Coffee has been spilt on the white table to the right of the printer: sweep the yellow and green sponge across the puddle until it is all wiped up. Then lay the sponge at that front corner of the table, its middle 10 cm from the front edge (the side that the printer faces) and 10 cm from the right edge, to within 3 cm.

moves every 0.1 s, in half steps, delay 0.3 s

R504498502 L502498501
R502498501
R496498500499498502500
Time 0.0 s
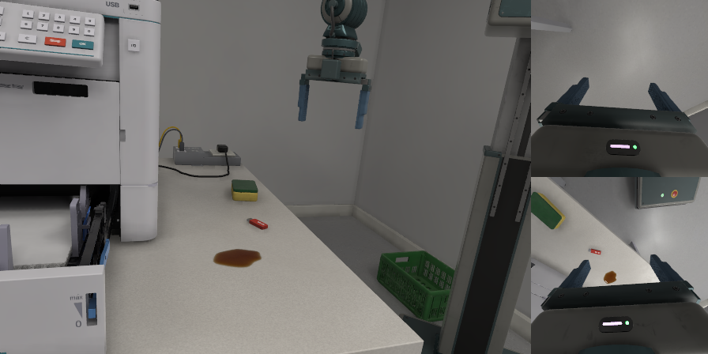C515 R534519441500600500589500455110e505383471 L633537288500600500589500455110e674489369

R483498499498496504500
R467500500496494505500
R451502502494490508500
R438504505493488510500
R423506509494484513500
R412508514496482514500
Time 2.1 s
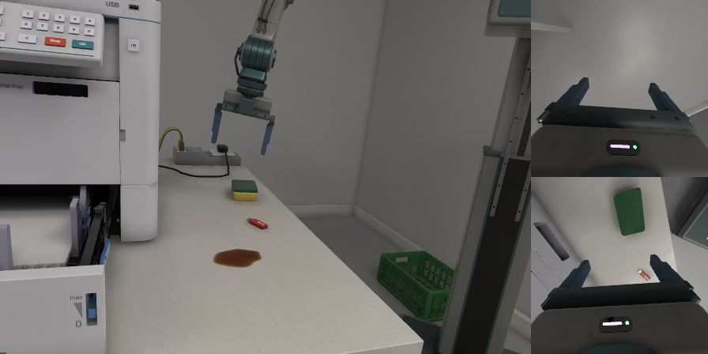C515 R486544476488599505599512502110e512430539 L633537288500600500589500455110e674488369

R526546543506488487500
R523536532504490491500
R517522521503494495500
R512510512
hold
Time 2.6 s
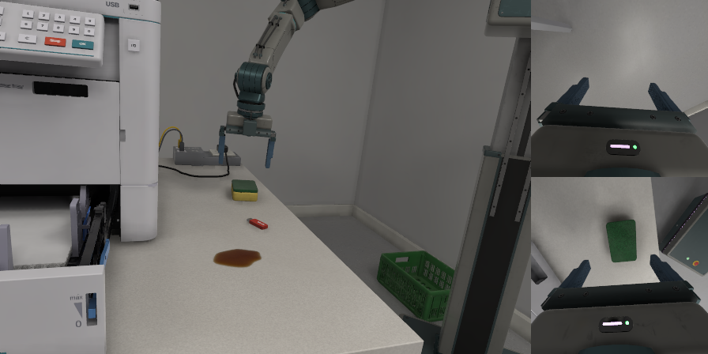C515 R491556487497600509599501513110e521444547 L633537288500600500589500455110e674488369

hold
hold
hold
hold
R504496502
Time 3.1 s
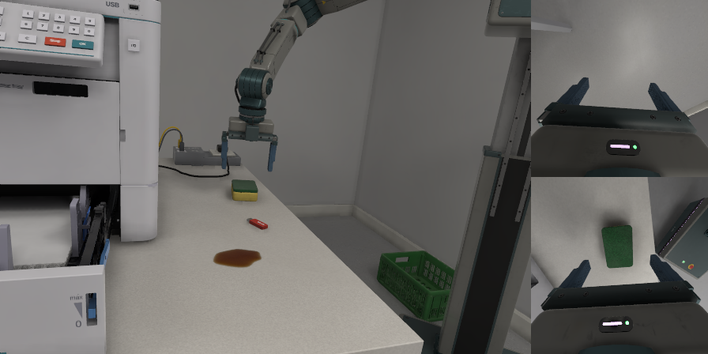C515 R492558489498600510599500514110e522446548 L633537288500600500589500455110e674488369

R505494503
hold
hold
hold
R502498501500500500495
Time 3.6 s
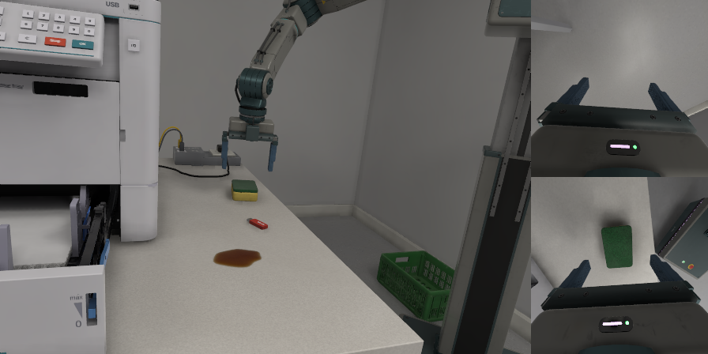C515 R492558489498600510599500514110e522445548 L633537288500600500589500455110e674488369

R500514504
R498536510500500500487
R498560514
R496572518500500500482
R499572517
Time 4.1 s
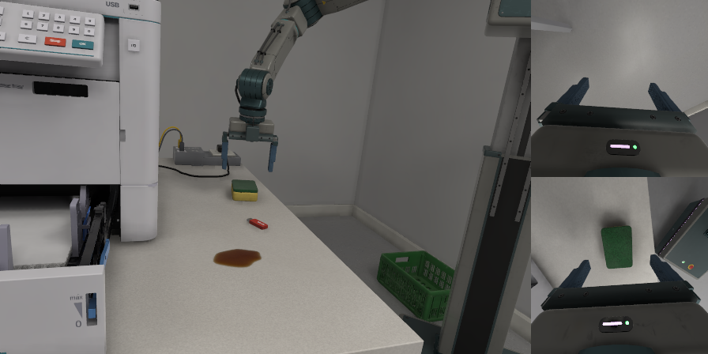C515 R492560489499599510599500515110e524449549 L633537288500600500589500455110e674488369

R500560513
R501538507
hold
hold
R501498503500500500460
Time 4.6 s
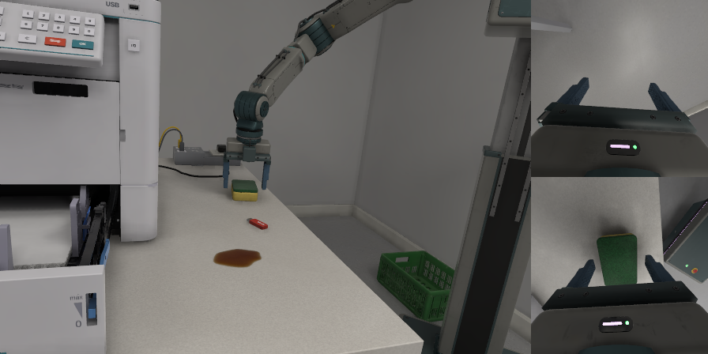C515 R491573492499600510599499514092e534467548 L633537288500600500589500455110e674488369

R502496501500500500460
R502496501500500500460
hold
hold
R502496501500500500470
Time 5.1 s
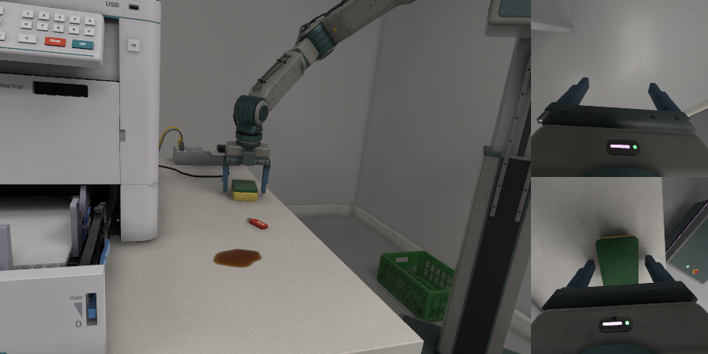C515 R491574492499599510599500515092e535468548 L633537288500600500589500455110e674488369

hold
hold
R502498501
hold
hold
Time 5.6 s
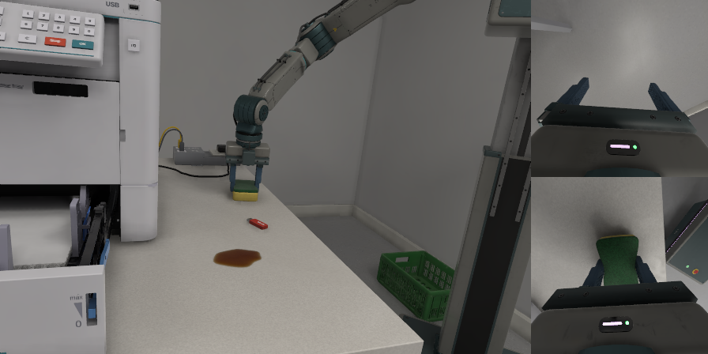C515 R491574492499599510599499515050e535468548 L633537288500600500589500455110e674488369

hold
R502476501
R503452495
R509430471499500502500
R518424442
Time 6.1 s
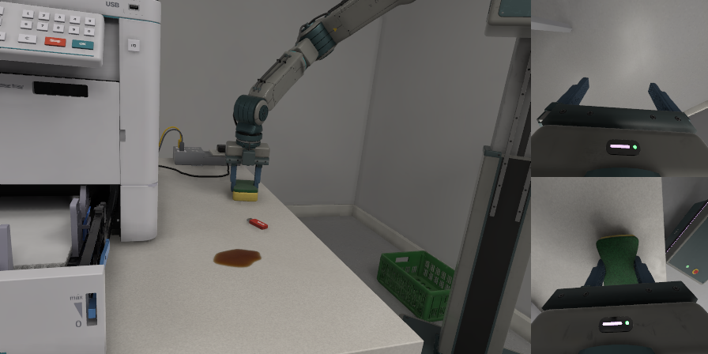C515 R491573492499599510599499514050e534467548 L633537288500600500589500455110e674488369

R527440409
R533464385
R535484371
R536494365 L502498501
R537496363
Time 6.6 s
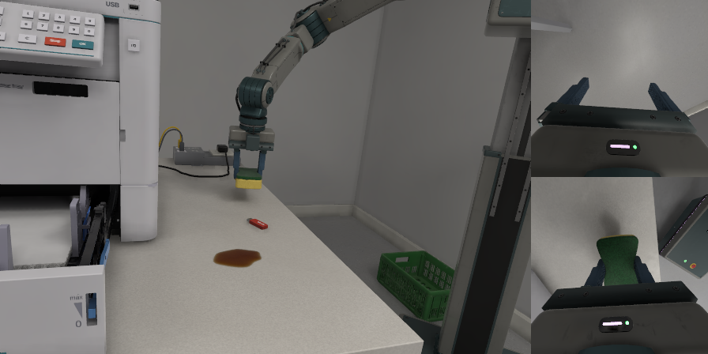C515 R494562480498600510599500515050e530464546 L634537288500600500589500455110e674488369

R537498363
R539496364
R539496364
R537496363
R537496363
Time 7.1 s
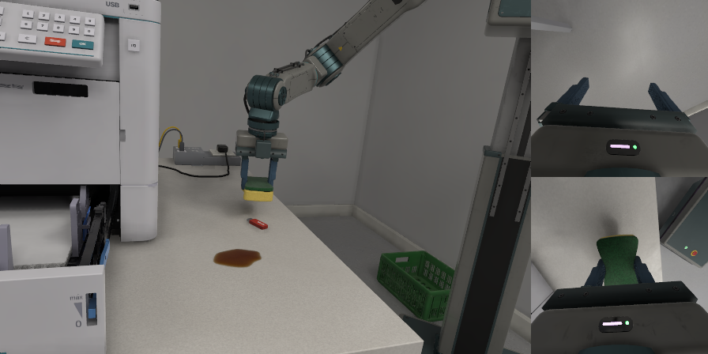C515 R501561452499600510599500514050e542491527 L633537288500600500589500455110e674488369

R537496363
R539498364
R536506369
R534518379
R527538407
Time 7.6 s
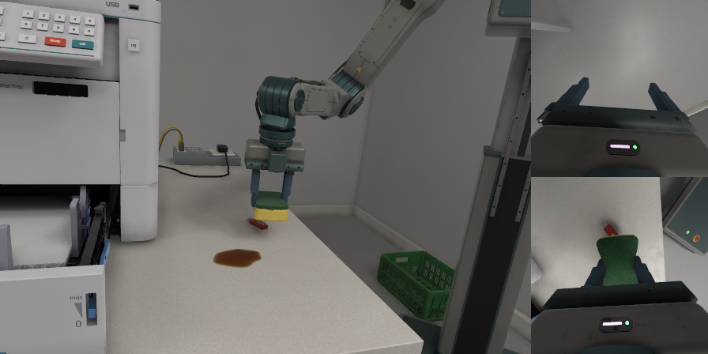C515 R508561424499600510599500514050e553507498 L633537288500600500589500455110e674488369

R520556439
R512562470
R506558487
R502538496
hold
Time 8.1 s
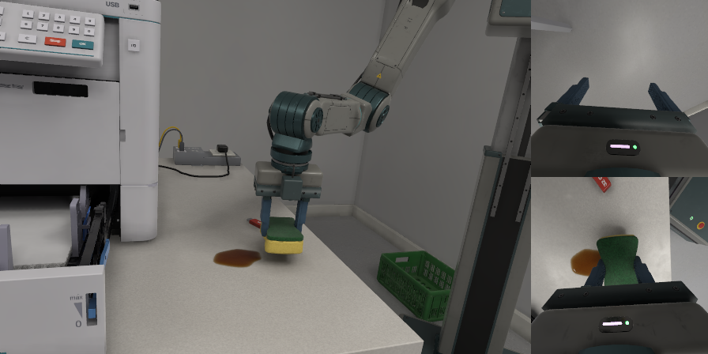C515 R513570406499599510599500514050e561511478 L634537288500600500589500455110e674489369

hold
hold
hold
R490502498
R478500496
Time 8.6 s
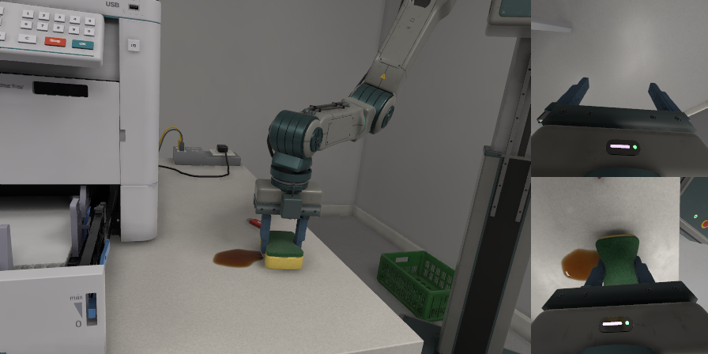C515 R513574405498599510599500515050e562511477 L634537288500600500589500455110e674488369

R459500492
R445500490
R432500491
R421500490
R416500490
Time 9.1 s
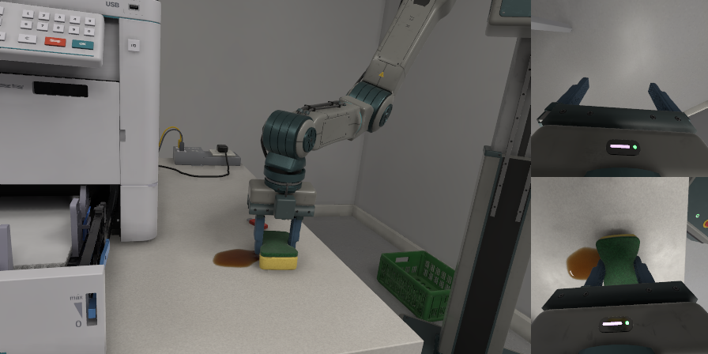C515 R508575404499600510599500515050e559509474 L634537288500600500589500455110e674488369

R414500491
R418498491
R425498492
R439498489
R454500490
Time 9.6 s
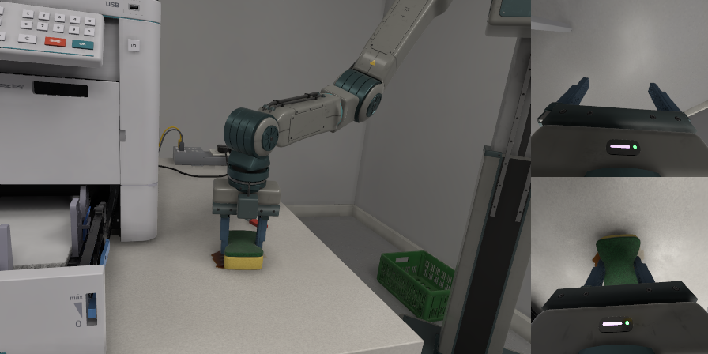C515 R492575401499600510599500515050e549502465 L634537288500600500589500455110e674488369

R482500492
R509498495
R535500501
R556500504
R571500508
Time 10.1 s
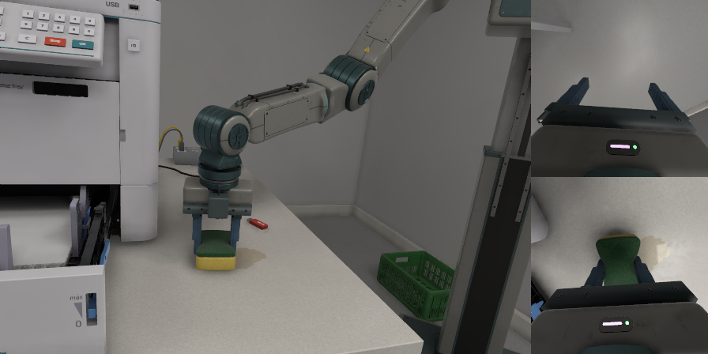C515 R485575399499599510599500515050e544497459 L634537288500600500589500455110e674489369

R581500511
R586500513
R588500514
R584500514
R576500513
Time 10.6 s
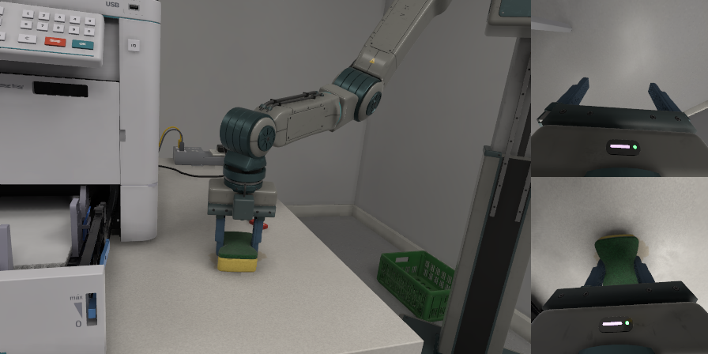C515 R497575400498600510599501515050e552504467 L634537288500600500589500455110e674489369

R563500511
R549500509
R532500508
R518500504
hold
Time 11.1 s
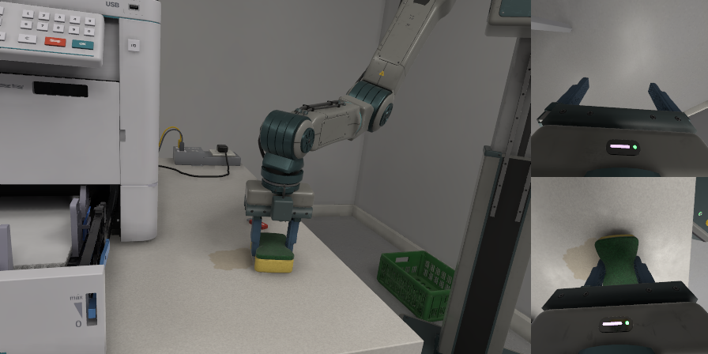C515 R511574402498600510599501515050e561510473 L634537288500600500589500455110e674488369

hold
hold
R505480503
R508460497
R516444474
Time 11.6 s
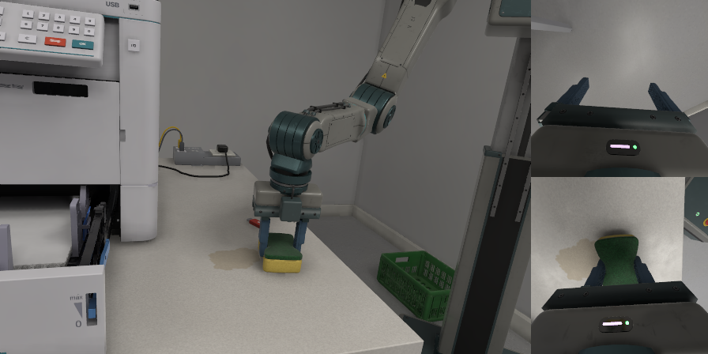C515 R513574402498600510599501515050e562511474 L634537288500600500589500455110e674488369

R529442447
R543456416
R553474394
R559490386
R560498384
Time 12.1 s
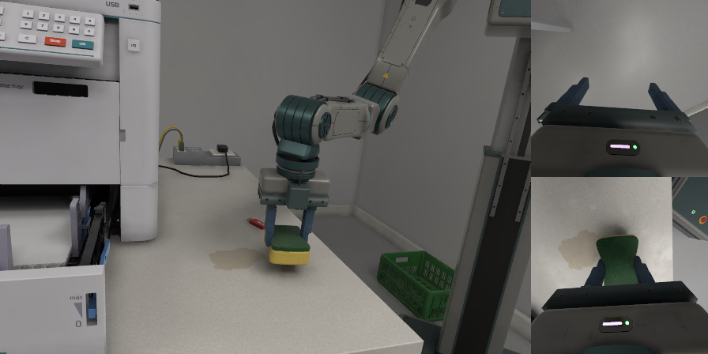C515 R517566396498600509599500515050e564510469 L633537288500600500589500455110e674488369

R553514399
R544530419
R528542449
R516544474
R507532490
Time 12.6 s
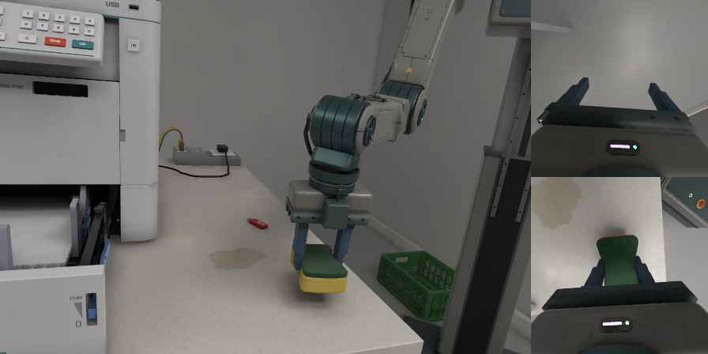C515 R527567374499599510599500514050e572506448 L634537288500600500589500455110e674489369

hold
hold
hold
hold
hold
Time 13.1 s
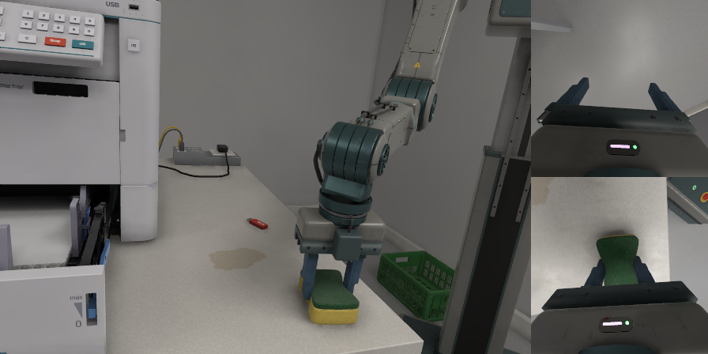C515 R529574370498600510599500514050e573505444 L634537288500600500589500455110e674489369

hold
R501498503500500500540
R501498503500500500540
R501498503500500500540
R501498503500500500534
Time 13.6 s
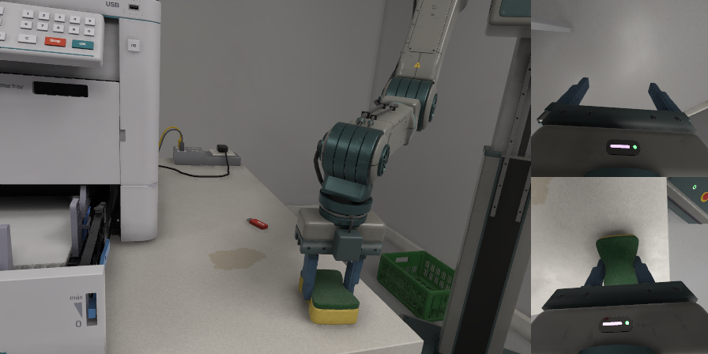C515 R529574370498600510599500515050e573505444 L634537288500600500589500455110e674489369

hold
hold
R502494501
R500480500
R500460500
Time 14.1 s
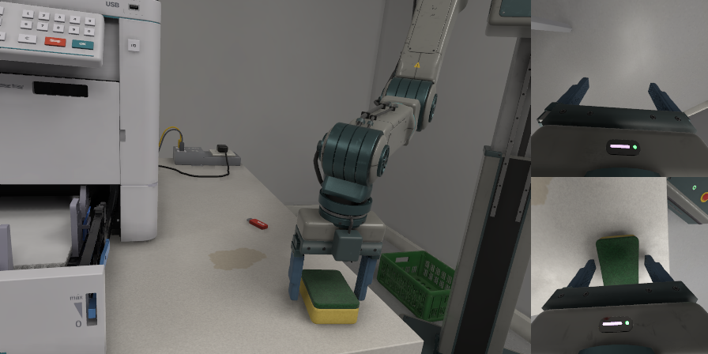C515 R529574370498599510599500515092e573505444 L634537288500600500589500455110e674489369

R499432502
R501412503
R501400503
R502400501
R502416501
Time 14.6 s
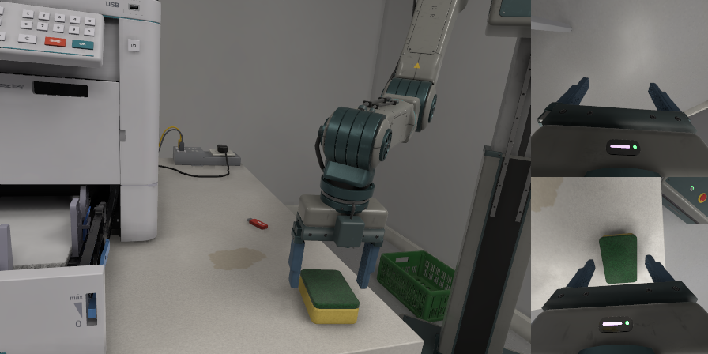C515 R529565370498600510599500515092e573505445 L634537288500600500589500455110e674489369

R502434501
R501460503
hold
hold
hold
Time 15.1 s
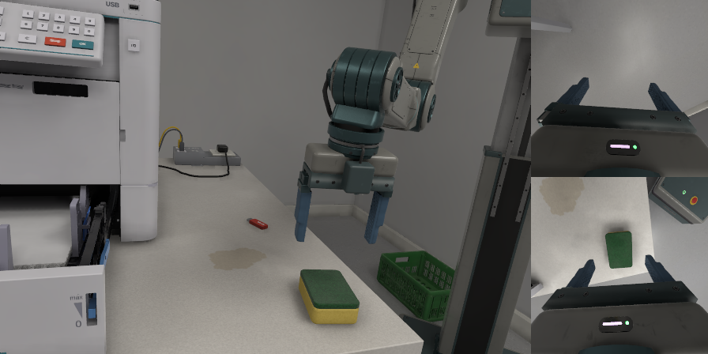C515 R529549370498600510599500515092e572505445 L634537288500600500589500455110e674489369

hold
hold
hold
R499498502
hold
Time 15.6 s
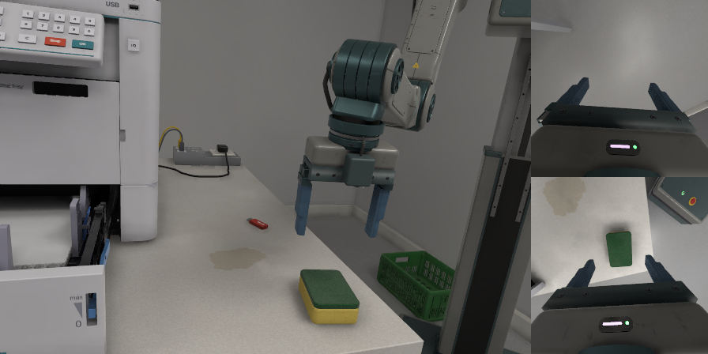C515 R529549370498599510599500515092e572505445 L634537288500600500589500455110e674489369

hold
hold
R502498501
hold
hold
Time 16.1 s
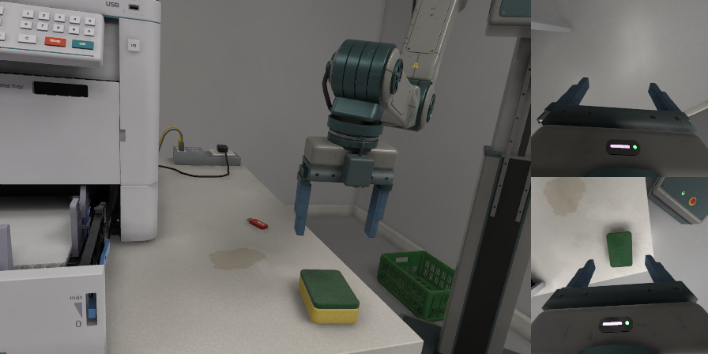C515 R529549370498599510599500515092e572505445 L634537288500600500589500455110e674489369

hold
hold
hold
hold
hold
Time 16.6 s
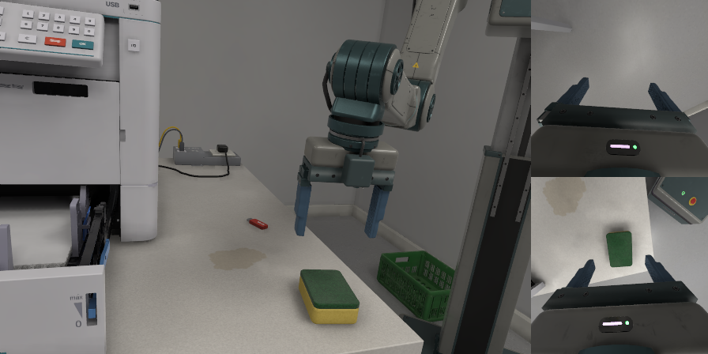C515 R529549370498599510599500515092e572505445 L634537288500600500589500455110e674489369

hold
hold
hold
hold
hold
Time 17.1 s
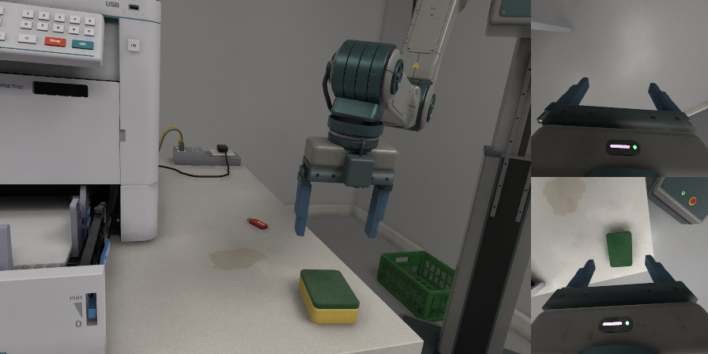C515 R529549370498599510599500515092e572505445 L634537288500600500589500455110e674489369

done
